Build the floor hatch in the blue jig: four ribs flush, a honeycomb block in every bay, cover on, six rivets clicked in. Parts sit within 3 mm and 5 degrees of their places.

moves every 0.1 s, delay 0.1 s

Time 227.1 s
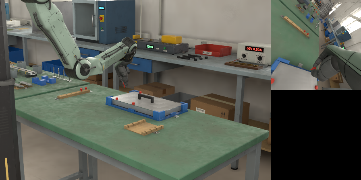C515 R490632782521597511457499590001t519542648i522569650m508554576r487551567e436593690

R556500477500508500500
R557500477499508499500
R556500478499507499500
R552504479500507499500
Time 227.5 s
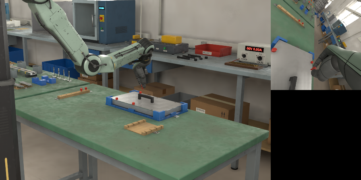C515 R515632771522597508467500594001t519542648i522569650m508554576r487551567e448588688

R545508481500506499500
R528513488500504499500
R512515496
R502513500
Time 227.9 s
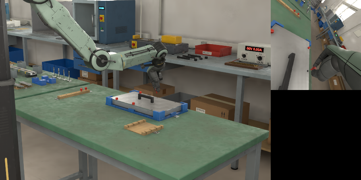C515 R531636764522597507474499597001t519542648i522569650m508554576r487551567e458582687

R499508501
R498505500
R499503500
R500501500
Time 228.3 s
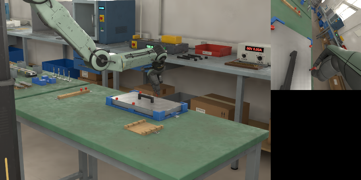C515 R531640764523597506474500597001t519542648i522569650m508554576r487551567e458581687

hold
hold
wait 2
R500501500500500501500
R501502501499500502500t502513496i502485495
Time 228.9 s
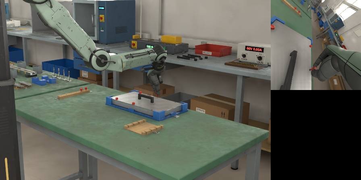C515 R531640764523597507474500597001t519542648i522569650m508554576r487551567e458581687

R502502501
R501503501499500501500
R500503500
R500503500
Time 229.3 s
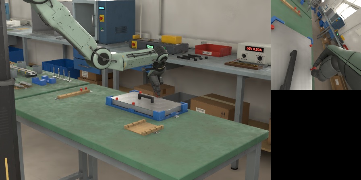C515 R532641764521598505474500597001t520541648i522569650m508554576r487551567e460580688

R500504500
R500504500
R500504500
R500505500
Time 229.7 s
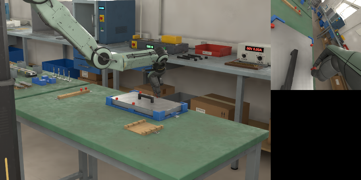C515 R532643764521598505474500597001t520542648i522569650m508554576r487551567e460579688

R500504500
hold
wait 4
R500500499
hold
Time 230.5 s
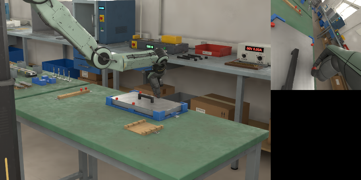C515 R532644764521598505474500597001t520542648i522569650m508554576r487551567e460579688

hold
Rt501508498i501490497
Rt500503499i500497499
Rt500499500i500501500
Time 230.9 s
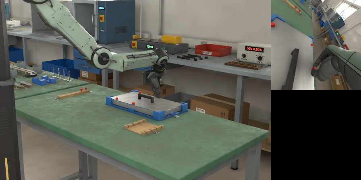C515 R532644764521598505474500597001t520541648i521569651m508554576r487551567e460580688

hold
Rt500499500
Rt500499500i500500499
Rt500497500i499503500
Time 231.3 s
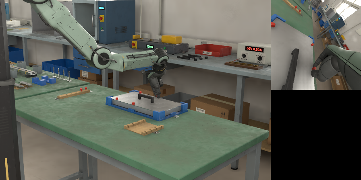C515 R532644764521598505474500597003t519540648i521571651m508554576r487551567e460580688

Rt500493500i499508499m500499503r500499504
Rt500492500i499507500m500498505r500498506
Rt501493501i500503500m500499509r500499506
R500499500m499501506r500499507
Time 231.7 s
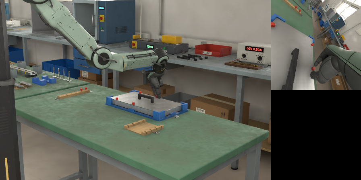C515 R532644764521598505474501597013t519533648i520578650m509552580r487550572e460580688

R500491500i500499500m499500504r500499506
R500484499t500501500m500500503r500499505
R501486496497500500500t500504500m500500503
R501493493494500500500m500500503
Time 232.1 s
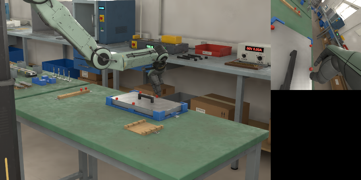C515 R532640764521598505474501597015t520531649i521578650m508552586r487549579e459580688

R502497492492500499500m500500503
R503500491492500499500t499502500
R502503494
R500505497
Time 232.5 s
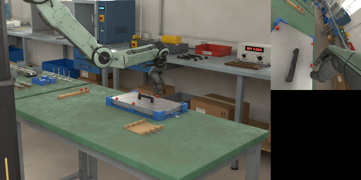C515 R533639760522597494474511596011t520535649i521577650m508552589r487549579e460579689

R500506499
R500507500
R500508500
R500511499
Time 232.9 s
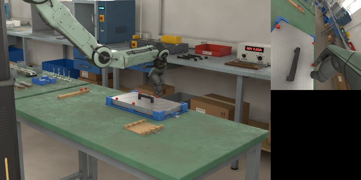C515 R533640760522597495474511596010t519535649i521576650m508553589r487549579e460578689

R500513499
R500514498
R500516497i499504502
R500517497i499505502
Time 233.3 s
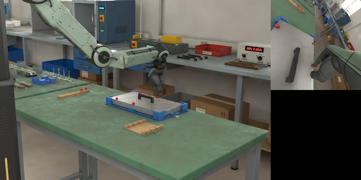C515 R533641760522597496474510596009t519535649i521574649m508553589r487549579e461578689

Ri499506502
Ri499508502
hold
Ri498509502
R500515497t500499499i498511502
R499506497t500496500i498515502
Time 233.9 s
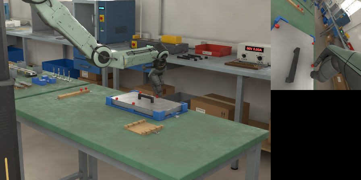C515 R533641760522597497474509596008t519535649i521573649m508553589r487549579e461578689

R495495500t500494500i497518502
R478486511498497500500i498517501
R459481522500494499500i499505500
R447487527501493500500i501494499
